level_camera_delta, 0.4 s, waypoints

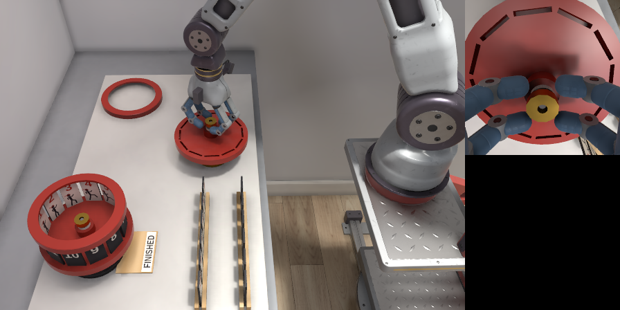R -51 684 762, 0 100 0, 85 0 -53, 21, tips 18 -18 131, 18 19 131, -18 18 131, -18 -18 131. Base. Camera 807, 0 72 70, 100 0 0

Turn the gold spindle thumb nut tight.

R500500500500495500493t500504500i500495500m500496500r500505500 B500500500
